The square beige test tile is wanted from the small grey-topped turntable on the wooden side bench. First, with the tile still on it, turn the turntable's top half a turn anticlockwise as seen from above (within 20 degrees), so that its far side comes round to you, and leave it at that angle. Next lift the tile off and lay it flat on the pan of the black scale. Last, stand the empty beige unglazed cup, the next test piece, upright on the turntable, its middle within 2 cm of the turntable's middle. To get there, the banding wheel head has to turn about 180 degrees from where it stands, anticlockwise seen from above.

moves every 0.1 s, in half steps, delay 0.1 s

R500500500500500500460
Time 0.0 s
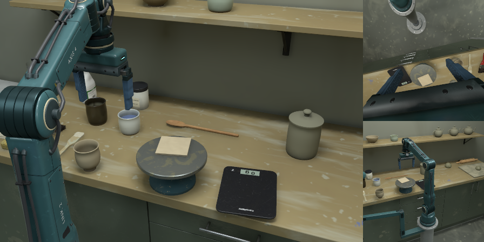C530 R456600447500600500407500536110

R503508510500500500460
R505518523500500500460
R510536545500498500500
R516554564500494500460
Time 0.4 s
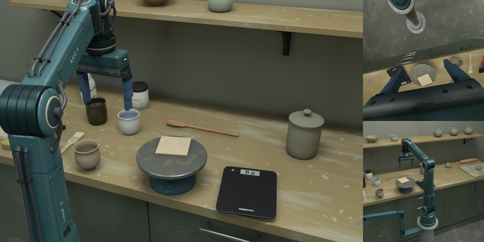C530 R458605453500600500406500535067

R521568579500492500460
R522574587500490500460
R522574587500490500461
R521576586502490499500
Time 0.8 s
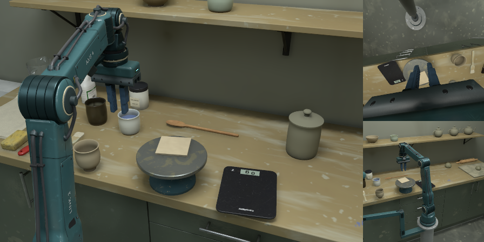C530 R462618468500600499404500529000

R521580584502490499500
R520582582502490499500
R520584582500490500500
R521584577500490500500
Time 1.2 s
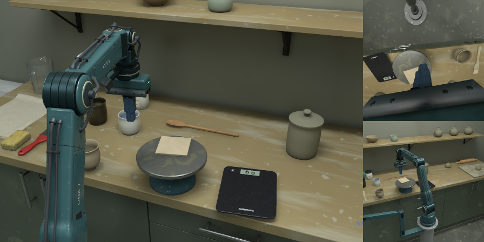C530 R466634485500600500403500523000

R520586574502490499500
R518590570502490499500
R515594560502492499500
R512596551500494500500
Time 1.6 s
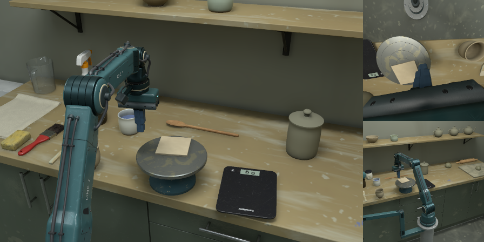C530 R469655500500600500401500516000

R507584535500496500500
R504566518
R502542506
R501524502
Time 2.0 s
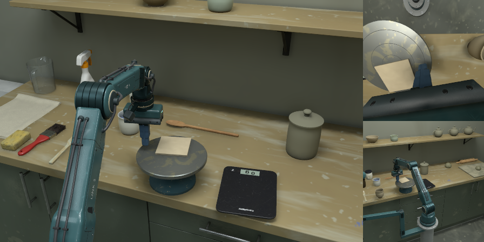C530 R470666504500600499401500515000

R500510500
hold
hold
hold
R500504500
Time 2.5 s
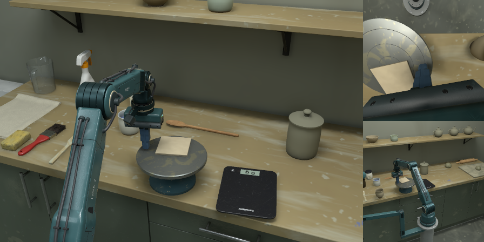C530 R470668504500600500401500515000

R500512500
R498516494
R495512485
R494508468
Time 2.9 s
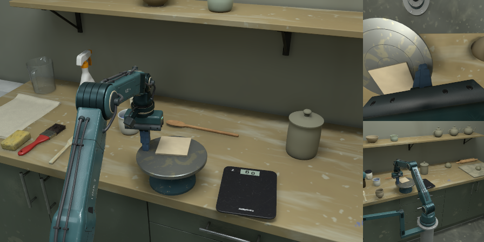C530 R470669503500600500401500515000

R493508452
R499508437
R506506429
R520506426
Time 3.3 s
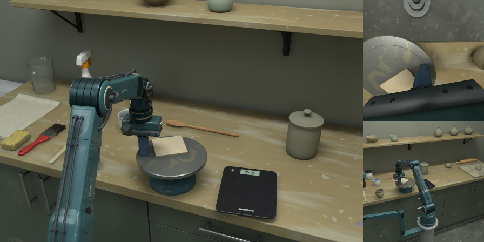C530 R470669492500600500401500515000

R534506428
R547506437
R556506444
R564506458
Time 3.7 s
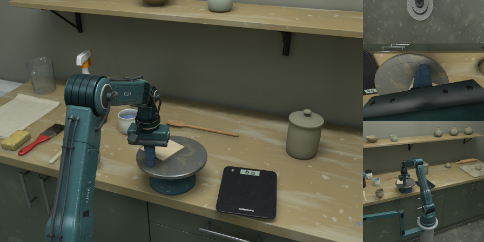C530 R480669478500600500401500514000

R572506470500500500500
R577504484
R577504498
R576504513
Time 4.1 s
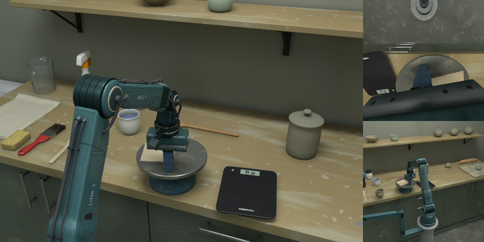C530 R493669476500600500401500514000

R572504527
R567504539
R560504550
R548504556
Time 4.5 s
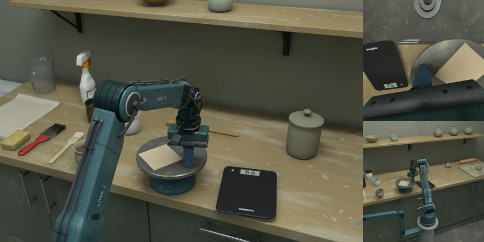C530 R507669483500600500401500514000

R534504559
R521504552
R513502540
R507502527
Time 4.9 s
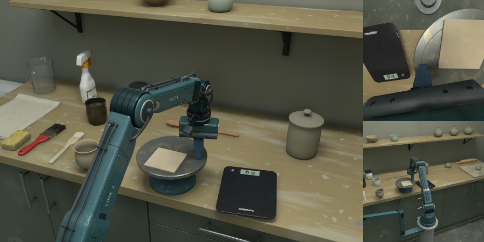C530 R512669493500600500401500514000

R503502516
R501502508
hold
hold
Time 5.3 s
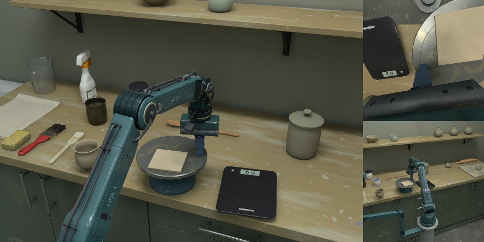C530 R512669495500600500401500514000

R500500500500500500540
R497484499500500500540
R491468497500502500540
R463456489500504500540
R432462478500508500540
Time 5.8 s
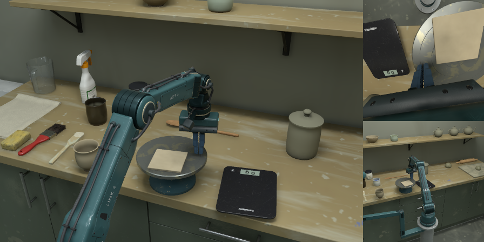C530 R509664494500600500401500516026

R410476470500510500540
R408492469500510500540
R424504474500506500540
R446508482500504500526
